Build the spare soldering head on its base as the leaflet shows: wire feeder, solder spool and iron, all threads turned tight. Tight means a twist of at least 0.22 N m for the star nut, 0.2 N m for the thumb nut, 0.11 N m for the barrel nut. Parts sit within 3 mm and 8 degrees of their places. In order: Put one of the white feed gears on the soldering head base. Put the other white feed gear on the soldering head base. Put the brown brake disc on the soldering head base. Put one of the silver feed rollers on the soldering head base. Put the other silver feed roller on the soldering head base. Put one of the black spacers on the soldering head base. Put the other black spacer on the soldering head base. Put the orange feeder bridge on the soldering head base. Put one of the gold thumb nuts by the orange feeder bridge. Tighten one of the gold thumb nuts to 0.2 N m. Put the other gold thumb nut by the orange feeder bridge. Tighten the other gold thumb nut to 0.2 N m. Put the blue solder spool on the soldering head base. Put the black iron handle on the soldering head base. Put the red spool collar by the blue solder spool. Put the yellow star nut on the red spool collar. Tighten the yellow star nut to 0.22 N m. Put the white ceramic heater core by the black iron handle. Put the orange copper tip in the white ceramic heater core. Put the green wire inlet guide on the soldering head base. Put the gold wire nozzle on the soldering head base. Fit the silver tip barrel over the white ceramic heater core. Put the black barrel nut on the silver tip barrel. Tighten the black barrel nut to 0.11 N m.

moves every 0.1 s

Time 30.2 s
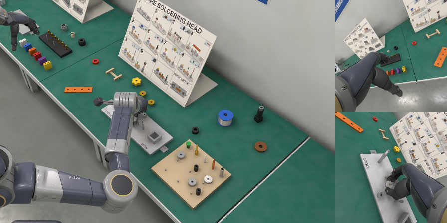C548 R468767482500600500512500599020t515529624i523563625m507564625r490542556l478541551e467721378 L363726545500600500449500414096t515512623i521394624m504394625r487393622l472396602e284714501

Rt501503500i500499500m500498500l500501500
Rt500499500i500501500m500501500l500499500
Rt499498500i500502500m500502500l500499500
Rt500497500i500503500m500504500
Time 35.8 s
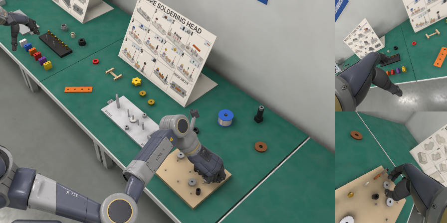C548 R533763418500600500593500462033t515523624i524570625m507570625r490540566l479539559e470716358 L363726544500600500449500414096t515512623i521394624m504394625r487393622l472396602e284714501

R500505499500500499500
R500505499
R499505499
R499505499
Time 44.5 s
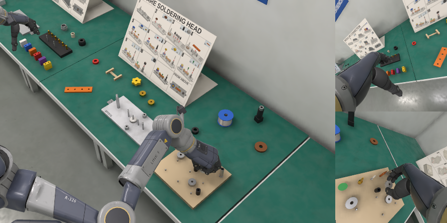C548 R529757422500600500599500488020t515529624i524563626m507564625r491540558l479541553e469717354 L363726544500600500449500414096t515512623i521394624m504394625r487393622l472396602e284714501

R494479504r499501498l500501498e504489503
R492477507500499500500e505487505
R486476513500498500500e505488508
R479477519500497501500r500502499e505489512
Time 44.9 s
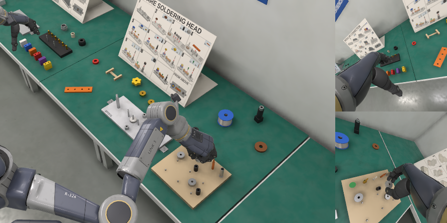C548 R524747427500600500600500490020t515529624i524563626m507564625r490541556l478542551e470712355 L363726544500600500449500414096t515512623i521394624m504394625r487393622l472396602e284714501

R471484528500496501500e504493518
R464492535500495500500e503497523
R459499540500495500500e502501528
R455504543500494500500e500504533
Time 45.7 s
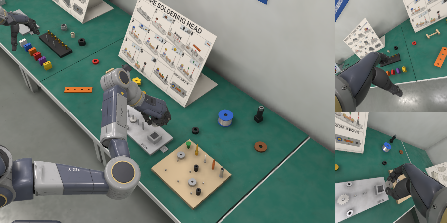C548 R487748463499600500600501507020t515529624i524563626m507564625r490542556l478542551e470711382 L363726545500600500449500414096t515512623i521394624m504394625r487393622l472396602e284714501

R460511539500494500500
R465515534501495500500
R475520523501497500500
R486521512500498500500
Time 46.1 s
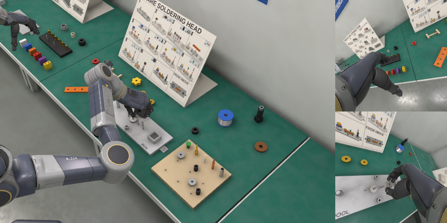C548 R473756476500600499599500514020t515529624i524563626m507564625r490542556l478542551e465714396 L363726545500600500449500414096t515512623i521394624m504394625r487393622l472396602e284714501

R494512504
R498503500
R501499498501500500500
hold
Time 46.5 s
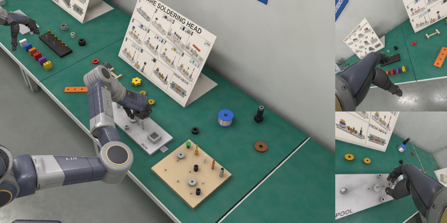C548 R472758477500600500599500514020t515529624i524563626m507564625r490542556l478542551e464716397 L363726545500600500449500414096t515512623i521394624m504394625r487393622l472396602e284714501

hold
hold
R501500498
R501501497
R500502498
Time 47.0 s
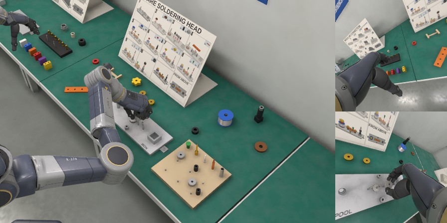C548 R473758476500600500599501514020t515529624i524563626m507564625r490542556l478542551e464716396 L363726545500600500449500414096t515512623i521394624m504394625r487393622l472396602e284714501

R500503499
R499504499
R499505498e500500500
R500505498e501498500
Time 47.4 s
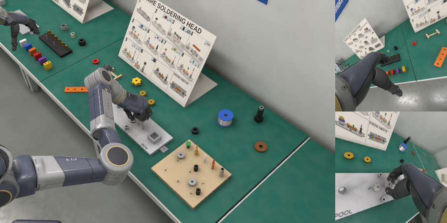C548 R473760476499600500599501514020t515529624i524563626m507564625r490542556l478542551e464717396 L363726545500600500449500414096t515512623i521394624m504394625r487393622l472396602e284714501

R501504499t502510497e500501500
R500505499
R500505498
R500505498
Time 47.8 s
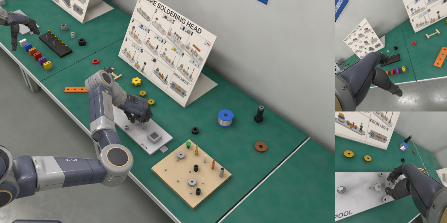C548 R473763476499600500599501514020t516528624i524563626m507564625r490542556l478542551e463718396 L363726545500600500449500414096t515512623i521394624m504394625r487393622l472396602e284714501

R500504499
R500504499
R500505499
R500505499
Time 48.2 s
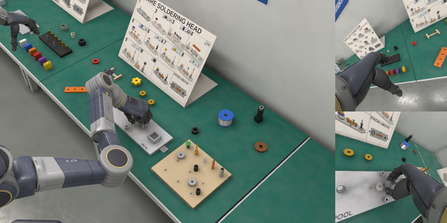C548 R473765477499600500599501514020t516528624i524563626m507564625r490542556l478542551e463719395 L363726545500600500449500414096t515512623i521394624m504394625r487393622l472396602e284714501

R500504499
R500504498
R500505498
R500504499
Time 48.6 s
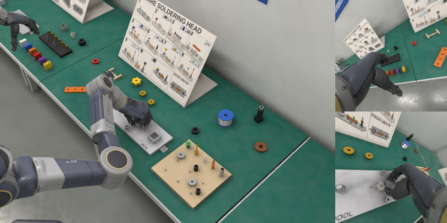C548 R473767476499600500599501514020t516528624i524563626m507564625r490542556l478542551e463720395 L363726545500600500449500414096t515512623i521394624m504394625r487393622l472396602e284714501

R500502499
hold
hold
Rt501505499i500497499m500498499
Rt500501500i500500501m500499500
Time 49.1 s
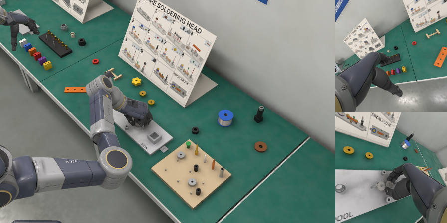C548 R473767477500600500599500514021t516528624i524563625m507564625r490542556l478542551e463720395 L363726545500600500449500414096t515512623i521394624m504394625r487393622l472396602e284714501

Rt500499500i500502500m500502500
Rt500498500i500503500m500503500
Rt500497500i500505500m500504500
Ri500504500
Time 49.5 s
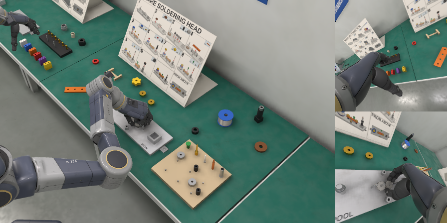C548 R473767477500600500599500514025t515525624i524564625m507567625r490542556l478542551e463720395 L363726545500600500449500414096t515512623i521394624m504394625r487393622l472396602e284714501

Ri500504500
Ri500504501
hold
hold
R500495498t500501500
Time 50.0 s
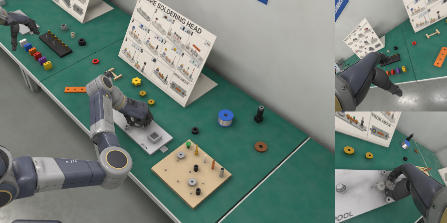C548 R473767476500600500599500514029t515524624i523568626m507568625r490542556l478542551e463720395 L363726545500600500449500414096t515512623i521394624m504394625r487393622l472396602e284714501

R500484498i500503500
R500476499i500502500m500501500r500499502l500499502e504486503
R500474499i500501499r500499504l500499503
R500480499t500499500m500501500r500497505l501497504
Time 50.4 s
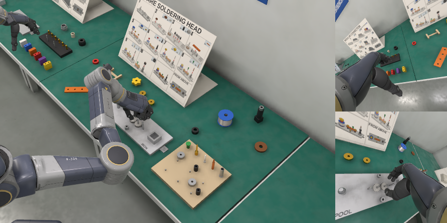C548 R473758476500600500599500514030t515525624i524570625m507569625r490541559l478541553e464716396 L363726545500600500449500414096t515512623i521394624m504394625r487393622l472396602e284714501

R500491499r500499506l501498505
Rl500500503
Rr500501503l500500503
Rr500500502
Rr500500502l501499502
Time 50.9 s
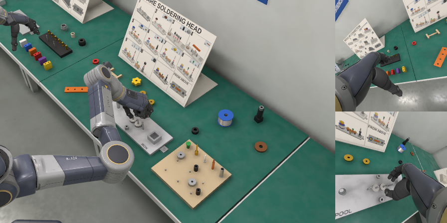C548 R473757476500600500599501514031t515524624i524570625m507569625r490540564l479539558e464715396 L363726545500600500449500414096t515512623i521394624m504394625r487393622l472396602e284714501

Rr500500502
Rl500500501
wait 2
R500499498t500499501i500502501
Rt500491502i499510503m499493496
Rt499479502i496521502m498479478
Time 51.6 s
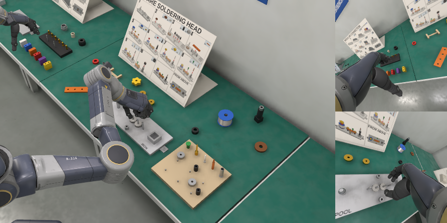C548 R473756476499600500599501514037t515519626i523576627m506565623r490541566l478539559e464715396 L363726545500600500449500414096t515512623i521394624m504394625r487393622l472396602e284714501

Rt500472500i494528499m499477463
Rt500472497i493525496m501483458
Rm502493474
Rm500499487
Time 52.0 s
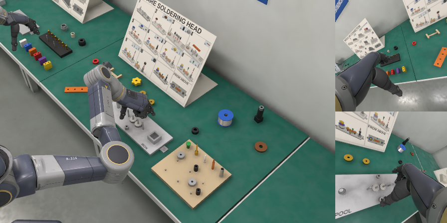C548 R473756476500600500599501514070t515489623i516605624m506543579r490541566l478539559e464715396 L363726545500600500449500414096t515512623i521394624m504394625r487393622l472396602e284714501

Rm500500495
Rm500500496
R503499497t500513501i499492501m500500498
R507498494500499499500t500516500i499489501
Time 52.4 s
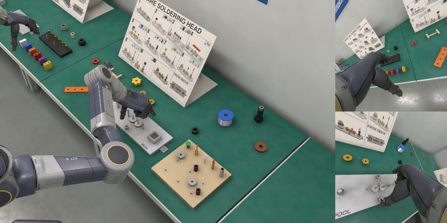C548 R474756476500600500599500515063t515494624i515600625m506543574r490541566l478539559e464715396 L363726545500600500449500414096t515512623i521394624m504394625r487393622l472396602e284714501

R513496491t500515499i500488501
R519495487501498500500t500510493i500493499
R523494484501497500500t500511487i500491491
R527493482500497500500t500509486i500489485e508495478
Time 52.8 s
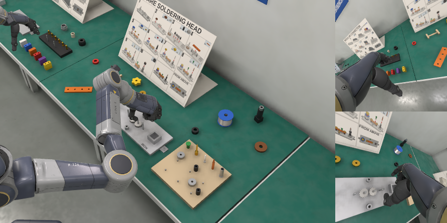C548 R483754470500600500598500518038t515511615i515586622m506544574r490541566l478539559e467715389 L363726545500600500449500414096t515512623i521394624m504394625r487393622l472396602e284714501

R529492480500496500500t500505495i500493493e508493477
R530492480500496500500t500504499i501495496m500500498r500500498l500500499
R530492480500497500500t500500499i500500498m501500500r500499500l501500500
R530492480500497500500t500503497i500498498m500500499r500500499
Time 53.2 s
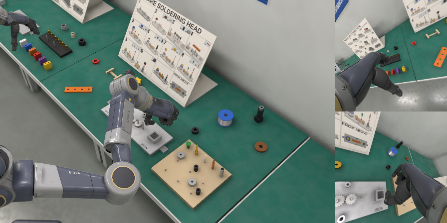C548 R496751462500600500597500523031t515515611i515580613m506544574r490540565l479539559e470713378 L363726545500600500449500414096t515512623i521394624m504394625r487393622l472396602e284714501

R528492482500497500500t500504497i500496499m500500497r500500498l500501498
R524493484500497500500t500499498i500500496m500500501r500500501l500500501e503495484
R519495487501497499500t500499501i500500499m500500501r500500501l500500501e502496487
R513496490t500497500i500502497e501498492
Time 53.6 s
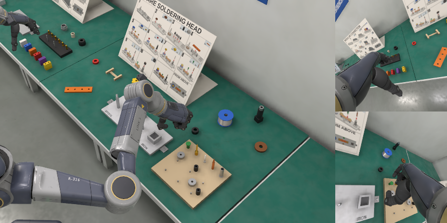C548 R507748456500600500596499528031t515516609i515579611m506544574r490540566l479539559e471711371 L363726545500600500449500414096t515512623i521394624m504394625r487393622l472396602e284714501

R507497494500499500500m500500501
hold
R500499499
hold
hold
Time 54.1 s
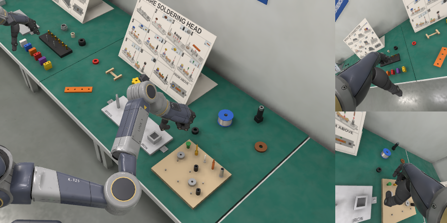C548 R508748455500600500596500528032t515515609i515579609m506543574r490540566l479539560e471711370 L363726545500600500449500414096t515512623i521394624m504394625r487393622l472396602e284714501

B501497502
B503488507
B507476514
B510464520
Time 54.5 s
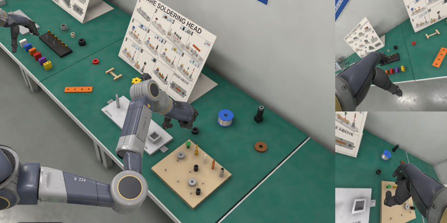C548 R512747457501600500595499531032t515515609i515579609m506543574r490540566l479539560e477711370 L364726542501600500452500412096t515512623i521394624m504394625r487393622l472396602e287714497

B513454526
B515447530
B517443533
R499499500 B517442533
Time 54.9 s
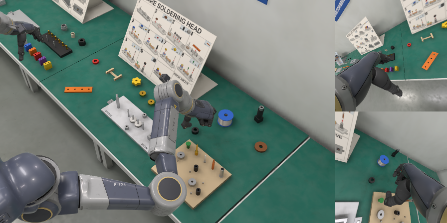C548 R528748460500600500592500540032t515515609i515579609m506543574r490540566l479539560e499711370 L373725530500600500460500408096t515512623i521394624m504394625r487393622l472396602e298714480

B517444532
B515449530
B513456526
B510465520
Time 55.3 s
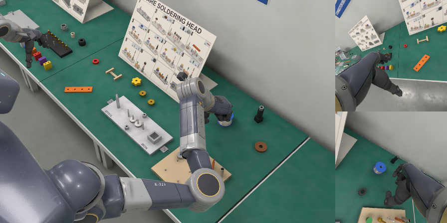C548 R541748464500600500588500548032t515515609i515579609m506543574r490540566l479539560e521711373 L381725521500600500469500405096t515512623i521394624m504394625r487393622l472396602e311714464

B507476514
B503488507
hold
hold
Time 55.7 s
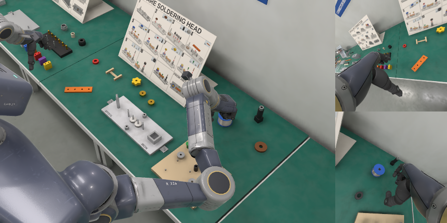C548 R544748466500600500587500550032t515515609i515579609m506543574r490540566l479539560e528711374 L382726519500600500470500405096t515512623i521394624m504394625r487393622l472396602e315714459

hold
hold
hold
hold
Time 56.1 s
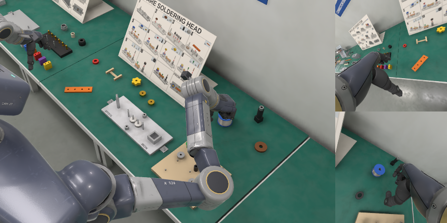C548 R544748466500600500587500550032t515515609i515579609m506543574r490540566l479539560e528711374 L382726519500600500470500405096t515512623i521394624m504394625r487393622l472396602e315714459

hold
hold
R509504496500499500500
R521510492500498500500
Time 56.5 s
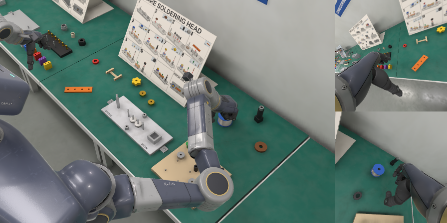C548 R546749465500600500586500551032t515515609i515579609m506543574r490540566l479539560e528711374 L382726519500600500470500405096t515512623i521394624m504394625r487393622l472396602e315714459

R533516488500497500500
R542519486500495500500e501507485
R546522484501495500500e501506486
R546523484501495500500e500507489
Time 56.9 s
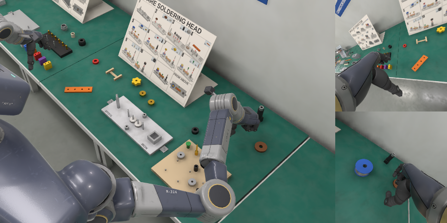C548 R565759459500600500582500557032t515515609i515579609m506544574r490540566l479539560e528714367 L382726519500600500470500405096t515512623i521394624m504394625r487393622l472396602e315714459

R544523485500495500500e498508495
R540522486500496499500e498506500
R529519490501497499500e498505502
R517516494e498505503
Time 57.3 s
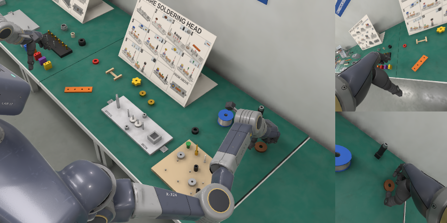C548 R581768454500600500579500561032t515515609i515579609m506544574r490540566l479539560e528717366 L382726519500600500470500405096t515512623i521394624m504394625r487393622l472396602e315714459

R507509497
hold
R500499499
hold
R500499499500499500500
